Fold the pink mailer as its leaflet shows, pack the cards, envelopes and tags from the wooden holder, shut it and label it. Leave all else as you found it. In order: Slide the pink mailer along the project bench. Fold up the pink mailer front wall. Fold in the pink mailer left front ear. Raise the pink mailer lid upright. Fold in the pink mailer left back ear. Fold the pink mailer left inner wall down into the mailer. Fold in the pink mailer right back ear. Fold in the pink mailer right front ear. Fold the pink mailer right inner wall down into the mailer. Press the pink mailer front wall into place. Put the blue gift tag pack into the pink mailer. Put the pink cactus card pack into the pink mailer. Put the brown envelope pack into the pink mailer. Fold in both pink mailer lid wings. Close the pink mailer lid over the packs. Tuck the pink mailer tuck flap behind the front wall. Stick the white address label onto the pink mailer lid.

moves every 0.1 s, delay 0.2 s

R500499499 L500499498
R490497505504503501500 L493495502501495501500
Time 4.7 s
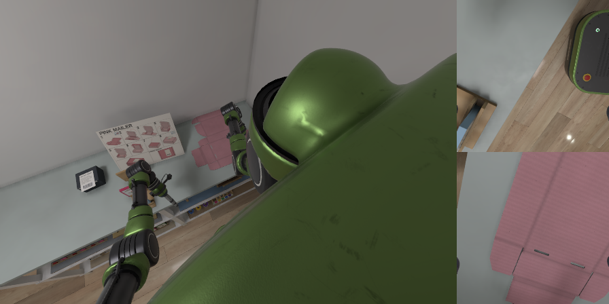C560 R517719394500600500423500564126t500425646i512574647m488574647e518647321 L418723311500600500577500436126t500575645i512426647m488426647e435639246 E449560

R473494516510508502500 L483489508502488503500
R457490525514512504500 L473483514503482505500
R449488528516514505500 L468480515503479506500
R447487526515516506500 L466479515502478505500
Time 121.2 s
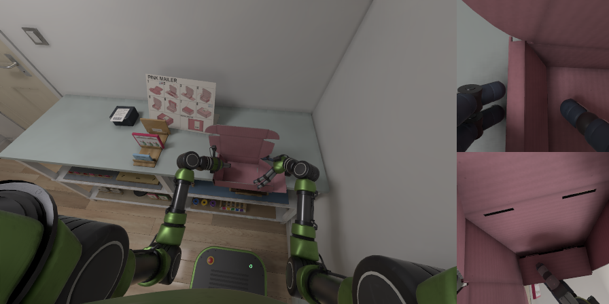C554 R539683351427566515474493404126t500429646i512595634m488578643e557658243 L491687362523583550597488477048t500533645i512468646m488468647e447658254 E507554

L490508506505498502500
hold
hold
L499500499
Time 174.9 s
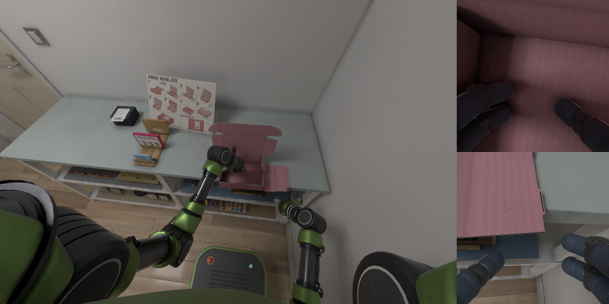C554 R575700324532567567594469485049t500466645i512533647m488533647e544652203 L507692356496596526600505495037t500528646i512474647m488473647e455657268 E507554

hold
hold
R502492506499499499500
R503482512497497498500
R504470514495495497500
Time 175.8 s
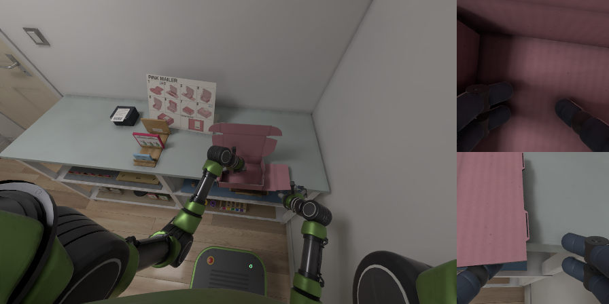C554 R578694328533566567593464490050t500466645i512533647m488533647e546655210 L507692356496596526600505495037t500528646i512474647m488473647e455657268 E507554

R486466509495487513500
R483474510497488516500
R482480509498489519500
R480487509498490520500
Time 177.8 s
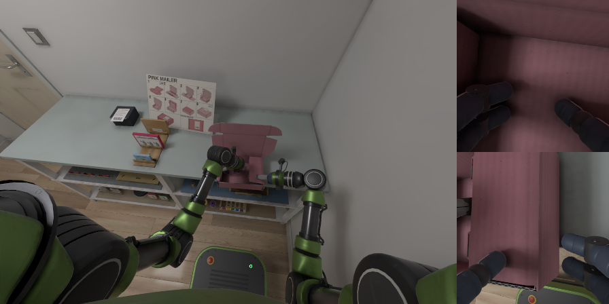C554 R542680336469586540594534500049t500467645i512533647m488533647e555659234 L507692356496596526600505495037t500528646i512474647m488473647e455657267 E507554

R510523499492504481500t500499500
R510517499494503486500t500501500 Lt500514502
hold
R503504500499500497500t500504500
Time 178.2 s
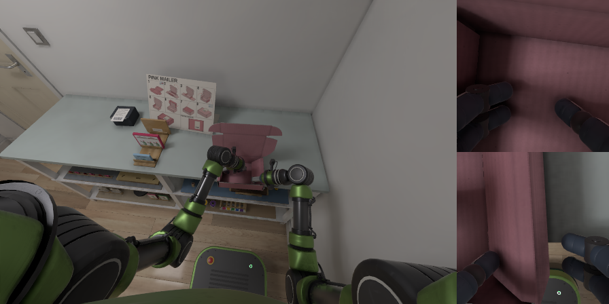C554 R542688336491595529599512493054t500462646i512533647m488533647e556659236 L508692356497596526600505495037t500528646i512474647m488473647e455657267 E507554

hold
Rt500505500
Rt500505499
R501501501t500501500i500495500m500495500
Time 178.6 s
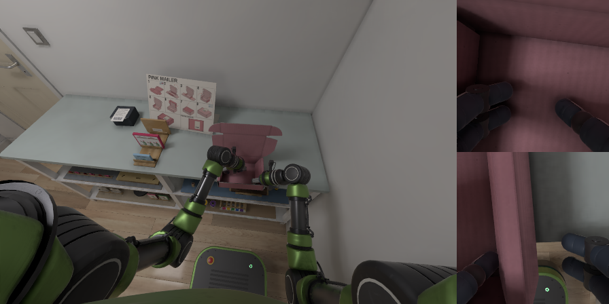C554 R544690336497596526599505491053t500463646i512533647m488533647e556659236 L508692356497596526600505495037t500528646i512474647m488474646e455657267 E507554

R499501501499500499500 Lt500513502
R497501502i500495500m500495500
R496502502499500499500i500494500m500495500
R496502503499500499500i500494500m500495500
Ri500494500m500495500 Lt500512503
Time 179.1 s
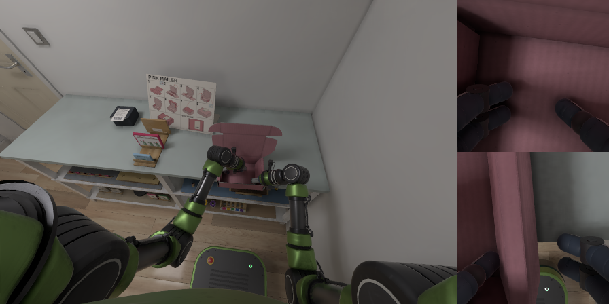C554 R543690336498597526599504491049t500463646i512530647m488529647e556659237 L508692356497596526600505495037t500528645i512474647m488474646e455657267 E507554

R499501502i500494500m500495500
R501501501499500500500i500494500m500494500
R502501501i500494500m500495500 Lm500501500
Ri500494500m500494500
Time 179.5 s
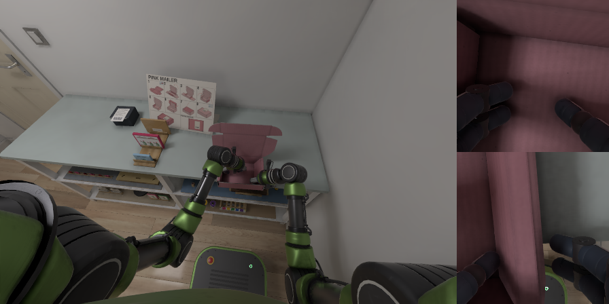C554 R542690336499597525600503491043t500463646i512523647m488524647e556659238 L508692356496596526600505495037t500528645i512474647m488473647e455657267 E507554

R502502501500501498500t500501500i500494500m500494500
R502502501500501496500i500494500m500494500
R501503501500502494500i500494500m500494500
R501504501499502493500i500499500m500494500 Lm500502500
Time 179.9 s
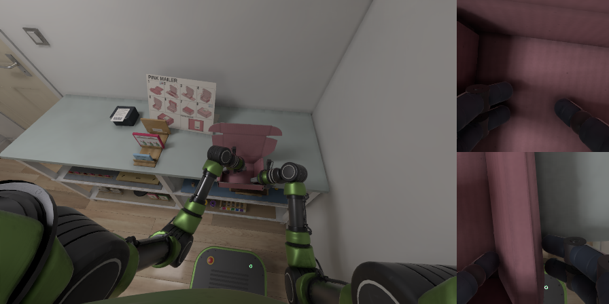C554 R542691336499597524600503491036t500462646i512515647m488516647e556659238 L508692356497596526600505495037t500528646i512474647m488473647e455657267 E507554

R500504501499502493500t500503499i500497499m500498499
R500504501499501495500t500517496i500487494m500489495
Rt500530491i500478490m500480490
Rt500535487i500474486m500475486
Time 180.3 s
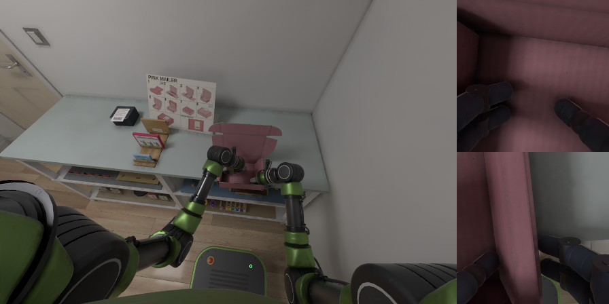C554 R543691336507597524599496489032t500463646i512512647m488512647e556659238 L508692356497596526600505495037t500528646i512474647m488473647e455657267 E507554

R499501500t500528489i500473485m500475486
Rt500522491i500470484m500472485
Rm500473487 Lm500503500
L499511499t500499501i500505500m500508500
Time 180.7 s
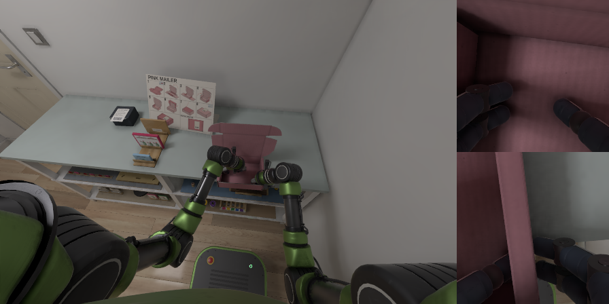C554 R543692336510597523599493488006t500483640i512506644m488507644e555659238 L507692356496596526600505495036t500527646i512474647m488473647e454657267 E507554

R497500500m500474486 L499504499t500496500m500512500
R498501500t500518493m500474485 L500496498t500495500i500505500m500511500
L501487497500501501500t500495500i500505500m500506500
R499501500 L503479497502503499500t500495500i500505500m500506499
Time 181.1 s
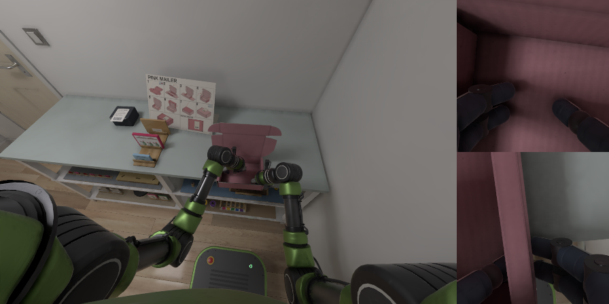C554 R543692336510597523599493488006t500481641i512504645m488505645e555659238 L507692356496597526600506495032t500525646i512477647m488474647e454657268 E507554

L506477498504508497500t500497499i500502499
L509482499506512496500t500484494i500512496m500514495
L510488500508516495500t500498499i500502499m500502499
L511491501510518494500t500490496i500508497m500507497
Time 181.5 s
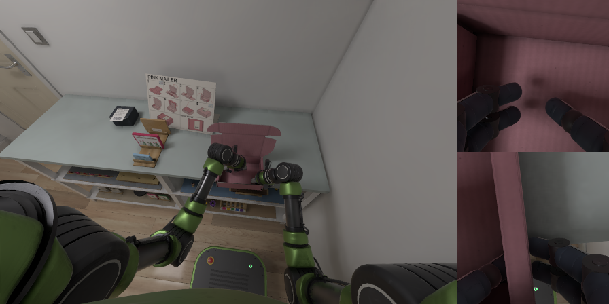C554 R543692335509597523599493488006t500480642i512503645m488503645e555659237 L508688354496596526600506493021t500520646i512482647m488482647e455656267 E507554

L510492501510519493500t500506503i500496502m500494502
L509492501510519493500m500495502
L508493501510519493500t500506503
L508494501510519493500i500498501
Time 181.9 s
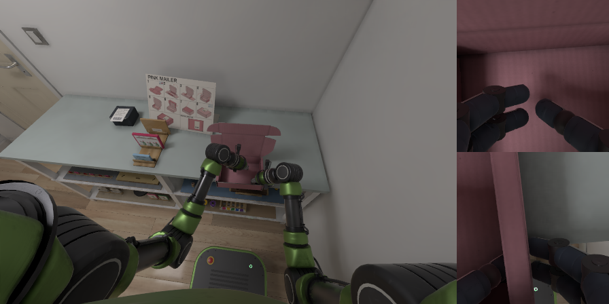C554 R543692336509597523599493488006t500480642i512503645m488503645e555659237 L512683355508593535597502475005t500511642i512488644m488490644e454657266 E507554

L508495501510519493500
L507496501510519493500
L507496500511518493500
L508497500511518493500
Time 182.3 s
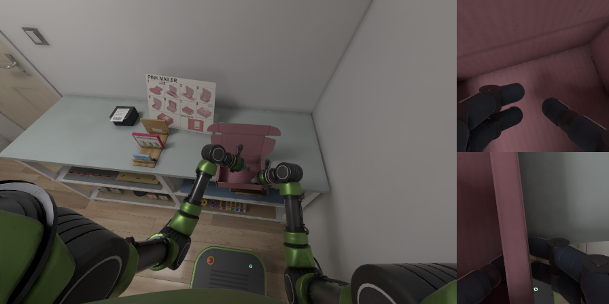C554 R543692336509597523599493488006t500480642i512503645m488503645e555659237 L516681356526587543587498451015t500517645i512484646m488484646e453657265 E507554

L509498500510518493500
L510498501510519493500
L510498501510519493500
L512498501511519493500
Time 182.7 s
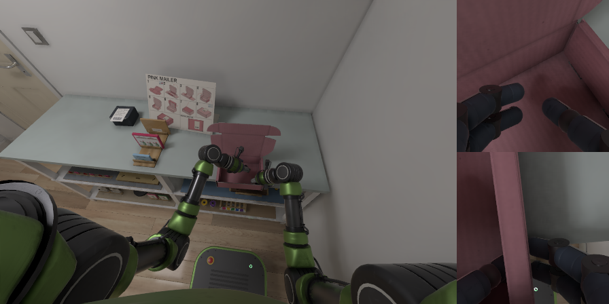C554 R543692336509597523599493488006t500480642i512503645m488503645e555659237 L519679356543578545574498433016t500517645i512484646m488484646e452657264 E507554

L514497500511519493500
L517496500511519493500
L519494499510518494500
L522492499510518494500
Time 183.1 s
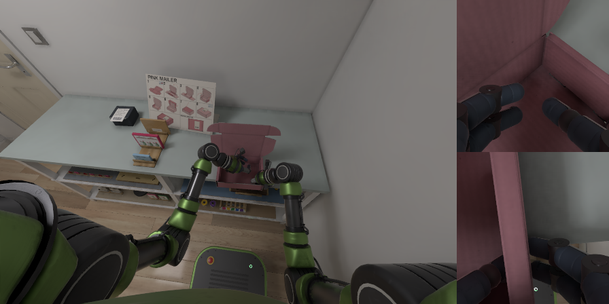C554 R543692336509597523599493488006t500480642i512503645m488503645e555659237 L524679356560568543557502418016t500517645i512484646m488484646e452657267 E507554

L526490498510519494500
L529489499510518494500
L530489498509516495500
L529491498508513496500
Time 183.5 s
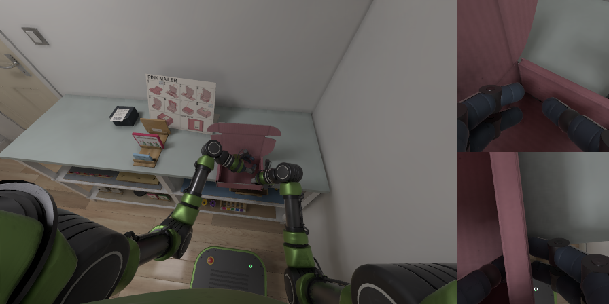C554 R543692336509597523599493488006t500480642i512503645m488503645e555659237 L530676356572559537540508409016t500517645i512484646m488484646e454655272 E507554

L525497498505509498500
L519502498
L511503499
hold
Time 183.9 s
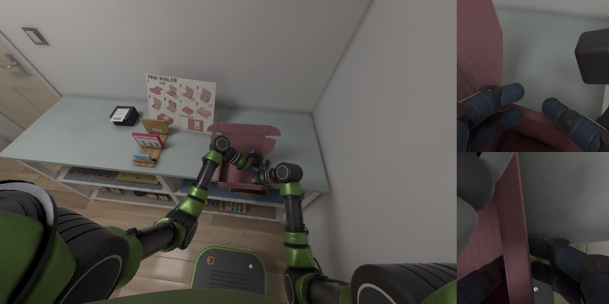C554 R543692336509597523599493488006t500480642i512503645m488503645e555659237 L541673355581551528523516404016t500517645i512484646m488484646e458653278 E507554

L500500499
hold
hold
L497503500
L496506501
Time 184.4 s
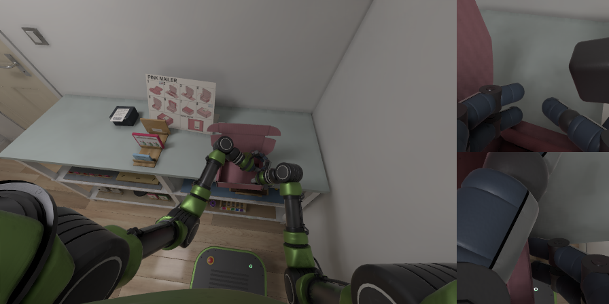C554 R543692336509597523599493488006t500480642i512503645m488503645e555659237 L544674355582551527521517404016t500517645i512484646m488484646e460653279 E507554

L495509500
L496509499
Ri500475484m500476484 L497510498
L498512498500500500500
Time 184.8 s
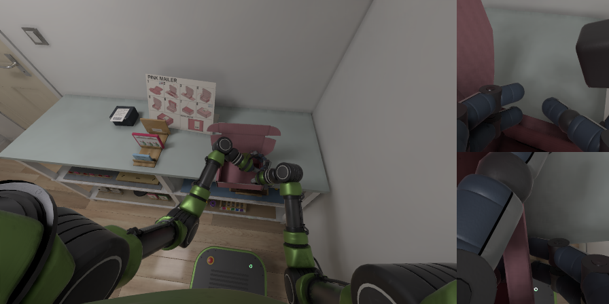C554 R543692336509597523599493488006t500480642i512503645m488503645e555659237 L543676356582551527521517404016t500517645i512484646m488484646e459653279 E507554

hold
hold
L499511499m500501501
Lm500501502
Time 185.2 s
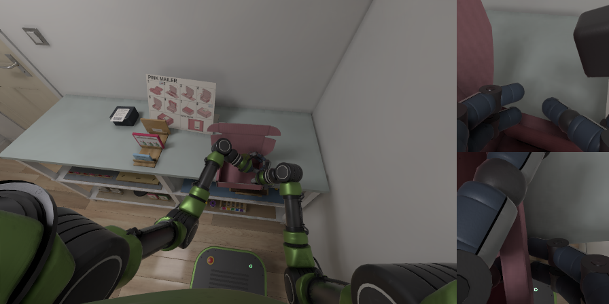C554 R543692336509597523599493488006t500479643i512502644m488502644e555659238 L543677356583549528521519404016t500517645i512484646m488483646e459653279 E507554

hold
hold
Rt500514495i500484491m500484491 L500512498
R499500499t500503499i500496498m500496498 Lm500500502
Rt500499500i500501500m500501500
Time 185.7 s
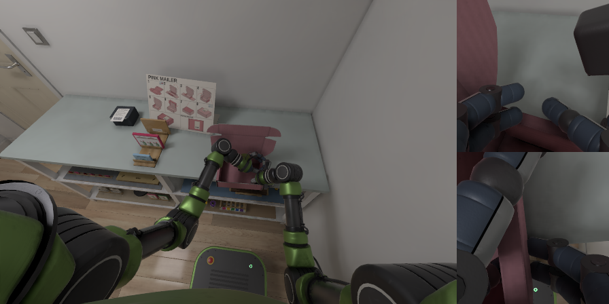C554 R543692336510597523599493488006t500478643i512502645m488502644e556659238 L543676356583549528521520404016t500517645i512484646m488484646e459653279 E507554

R498501499t500498500i500502500m500502500 L500513498
Rt500497500i500503500m500503500 L500513498m500501502
Rt500494501i500507500m500507500
Rt500491502i500520501m500520501 L500513498
Ri500519501 Lm500501502
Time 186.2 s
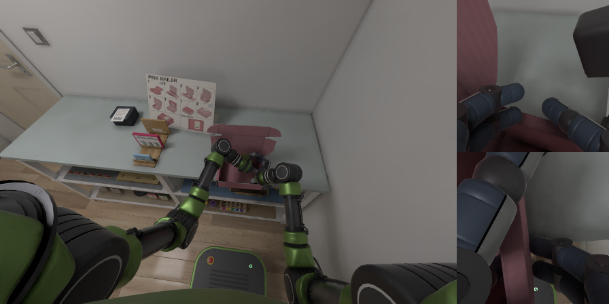C554 R543692336510597523599493488013t500475643i512506645m488506645e556659238 L543676356583548528521520404016t500517645i512484646m488484646e459653279 E507554

Rt500497501m500513501
Rt500502501
Rt500504501 L500510499
Rt500505501 L500506499
